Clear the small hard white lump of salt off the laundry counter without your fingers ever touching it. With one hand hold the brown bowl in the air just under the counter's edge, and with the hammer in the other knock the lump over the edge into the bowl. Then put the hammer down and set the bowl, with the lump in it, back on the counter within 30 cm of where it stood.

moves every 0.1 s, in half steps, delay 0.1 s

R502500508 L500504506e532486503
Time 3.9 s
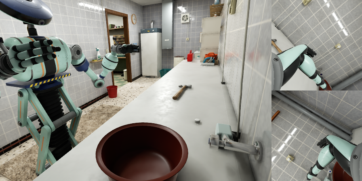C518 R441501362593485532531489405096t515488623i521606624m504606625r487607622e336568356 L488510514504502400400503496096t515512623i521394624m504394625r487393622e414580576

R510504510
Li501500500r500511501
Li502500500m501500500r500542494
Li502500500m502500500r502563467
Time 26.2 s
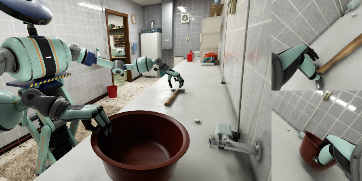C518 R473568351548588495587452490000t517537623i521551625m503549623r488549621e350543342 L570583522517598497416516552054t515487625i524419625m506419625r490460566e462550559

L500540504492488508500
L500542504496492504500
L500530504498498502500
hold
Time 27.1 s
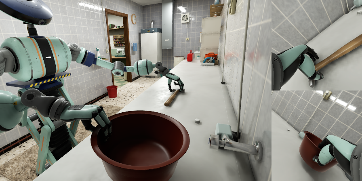C518 R473568351548588495587452490000t517537623i521552625m503549623r488549621e350543342 L569591522513599494412514545052t515486625i524419625m506419625r490460566e462552557

L500514502t500499500i500502500m500502500r500500501
L500514502m500501500r500500501
L500514504
L500514504
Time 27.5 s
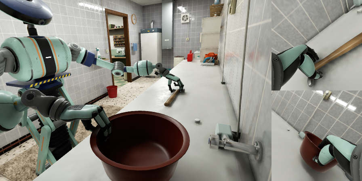C518 R473568351548588495587452490000t516537623i520552625m502549622r487548621e350543342 L569592522513599494412514545046t515483624i524422625m506422625r490460567e462552556

L500512504t500501500r500500499
L500512504
Rt498538478i498474485m503489493 L500516504
R498500508 L502502504500500500500
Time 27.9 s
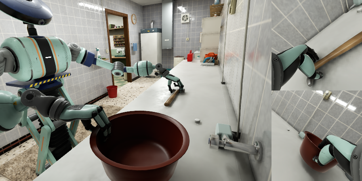C518 R473567351548588495587452490000t516537623i520552625m502549623r487548621e350543342 L569593522513599494412515545047t515484624i524422625m506421625r490460566e462552556

Lt500502500
Rm501490493r503491495 L502502504
Lt500501500
R498502510498500498500t497538478m500491494r502491495
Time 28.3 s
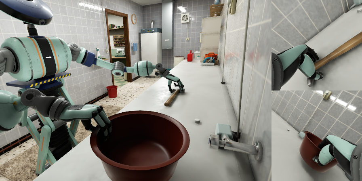C518 R473567351548588495587452490000t516537623i521552625m505549623r488549621e350543342 L570593522513599494412515545049t515485624i524422625m506421625r490460566e462552556

Rm499492495r500493495 Lt500499500
Lt500498500i500502500m500502500
R500502508 L500506504498500502500t500495500i500505500m500505500
L500508502t500495500
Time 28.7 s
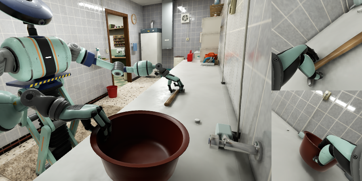C518 R473567351548587494587451490000t516537623i521552625m506549623r487550621e350543342 L569593522513599494412515545046t515484624i524423625m506423625r490460566e462552556

Rm500490494 L500508502t500495500i500505500m500505500
Lt500496500i500505500m500505500
L500506504t500496500i500505500m500505500
Rm503489493 L500508504t500496500i500505500m500505500
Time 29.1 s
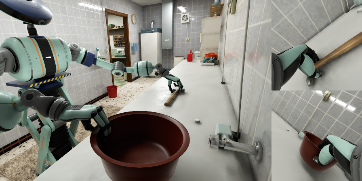C518 R473567350548587494587451490000t515537623i521552625m502549623r487550621e350543342 L569593522513599493412515544034t515478624i524429625m506429625r490460566e462552556

L500510504t500496500i500501500m500499500
Lt500495500m500499500
Lt500495500i500499500
Lt500495500
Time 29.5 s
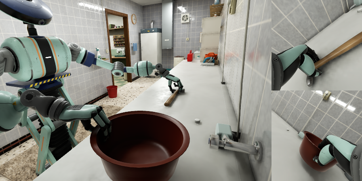C518 R473567350548587494587451490000t515537623i521552625m505549623r487550621e350543342 L569593522513599493412515544029t515474625i524430626m507429625r490460566e462553556

Lt500495500
R500502510 Lt500495500
Lt500496500
Lt500495500
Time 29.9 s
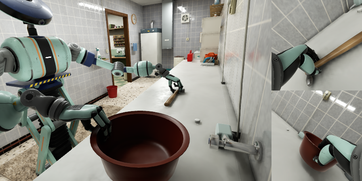C518 R473567350548587494587451490000t515537623i521552625m505549623r487550621e350543342 L569594522513599493412514545024t515468625i524429626m507429625r490460566e462553556

Lt500495500
Lt500495500
Lt501488496i499508498m500507498
Lt503471486i498517495m499516494r500500497
Lt506458473i497525491m499524489
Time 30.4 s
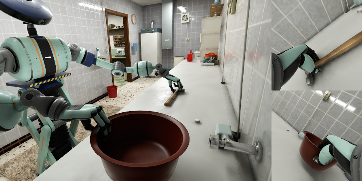C518 R473567350548587494587451490000t515537623i521552625m505549623r487550621e350543342 L569594522513599493412514545020t515465625i524430626m507429625r490460566e462553556

Lt507457472i497525491r500500497
Lt507457473m499523490r500500497
Li496525491m498523490
Lr500500497
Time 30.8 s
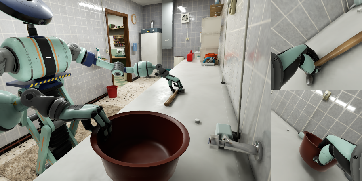C518 R473567350548587494587451490000t515537623i521552625m505549623r487550621e350543342 L569594522513599493412514544017t516463624i525431625m508430625r490460562e462553556

Lr500499497
L502496504
L502486504500500500500
L502474504r500499498
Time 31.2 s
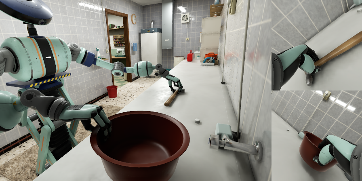C518 R473567350548587494587451490000t515537623i521552625m505549623r487550621e350543342 L569594522513599494412514545017t515463624i523431625m507431625r490459558e462553556

L500464502
L498456502
L498460504
L500476504
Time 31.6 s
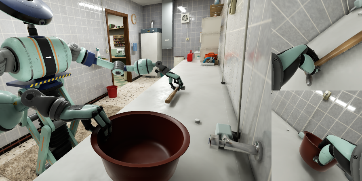C518 R473567350548587494587452490000t515537623i521552625m505549623r487550621e350543342 L569587521513599494412514544017t515463624i523431625m507431625r490458556e462551557

Lr500499499
hold
Rt498537479
L498500504
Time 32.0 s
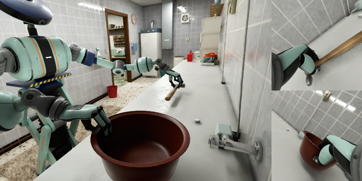C518 R473567350548587494587452490000t515537623i521552625m505549623r487550621e350543342 L570584522513599494412514544017t515463624i523431625m507431625r490457556e463550558

hold
L496500504
L496500504
hold
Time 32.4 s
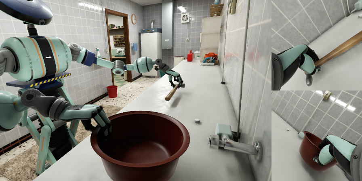C518 R473567350548587494587452490000t515537623i521552625m505549623r487550621e350543342 L569584522513599494412514544017t515463624i523431625m507431625r490457555e462550558

hold
R494502512500498500500
R481502523500490500500 L498500496500498498500
R467502537500482500500 L500498488498496498500
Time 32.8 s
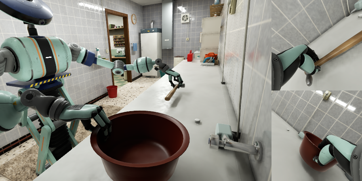C518 R473567351548588495587452491000t515537623i521552625m505549623r487550621e350543342 L569584522513599494411514544017t515463624i523431625m507431625r490457555e462550558

R450504552500474500500 L499498482498496498500
R440506564498466502500 L499498480498494496500
R434506572498462502500 L499500476500492496500
R432502570498462500500 L501500474500492496500
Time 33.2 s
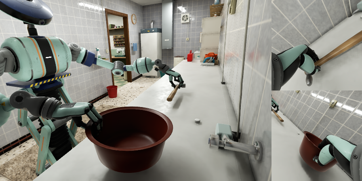C518 R463568360547588504588452508000t515537623i521552625m505549623r487550621e342538340 L569584517515599494410517540017t515463624i523431625m507431625r490457555e462551558

R434502570500464500500 L501498470500492494500
R438502566496466498500 L499498468498490494500
R440502566496466498500 L499498464498490494500
R438502566498468500500 L501498462498488494500
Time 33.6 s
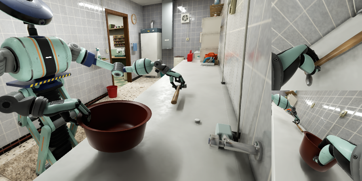C518 R449568373544588517582453531000t515537623i521552625m505549623r487550621e332529338 L570583510519598495408520534017t515463624i523431625m507431625r490457555e462553555

R440502566498468500500 L501498460500488494500
R440504568496466502500 L501496460500488492500
R438504570496464502500 L501496460498488492500
R438504570498464502500m500488492 L499498460498488494500
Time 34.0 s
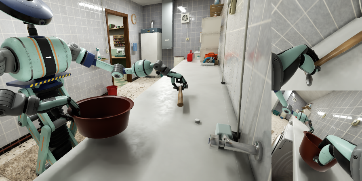C518 R435568385539588528571452552000t515537623i521552625m505549623r487550621e325525339 L571582502524597498406524526017t515463624i523431625m507431625r490457555e462556551

R438504572498464502500 L499498460500488494500
R438504570498462502500 L499496460500488494500
R436506568498462502500 L499498460498488494500
R436506568498462502500 L501498460498488492500
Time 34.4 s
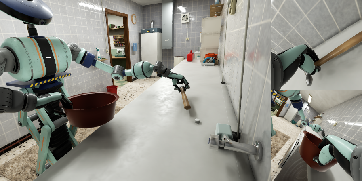C518 R421568398530588537555452569000t515537623i521552625m505549623r487550621e321524340 L572582493528596500405528517017t515463624i523431625m507431625r490457555e463558544

R436504570498462502500 L499500460500488492500
R438508570498462502500 L499498460500488494500
R448534568500468502500 L499496462498488494500
R462562565500476502500 L501496462498488494500e515482418
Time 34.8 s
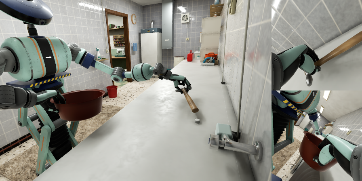C518 R407569411519588543535453581000t515537623i521552625m505549623r487550621e321525340 L573581484532595503406532509017t515463624i523431625m507431625r490457555e464559536

R482588557e514536502 L499500460500488494500e515480416
R499602546498500502500 L499498460500488494500t506458474
R507608538498506502500 L499500464498488494500
R507608538498506502500 L499506468498488494500
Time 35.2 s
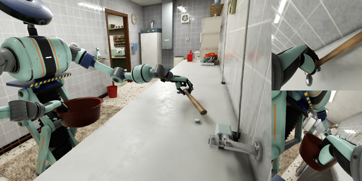C518 R403587420516588544530453583000t515537623i521552625m505549623r487550621e326535340 L573581475536593506407536500017t515463624i523431625m507431625r490457555e465558527

R507606538498506500500 L497512476500492494500
R507606538498506498500 L495520484500494496500
R513604534498508498500e507556524 L496524494
R523598531498508500500e511556526 L496524500
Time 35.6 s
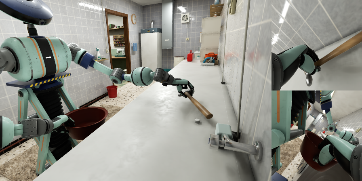C518 R405609426518588544534452581000t515537623i521552625m505549622r488548620e331548344 L574584470539592508408539495017t515463624i523431625m507431625r490457555e465558520

R546568511498512500500r501495498e515544523 L496522506
R564534492498516500500 L496520506
R565508484498514500500 L496516504
R548500488498510500500r502492496 L496510504
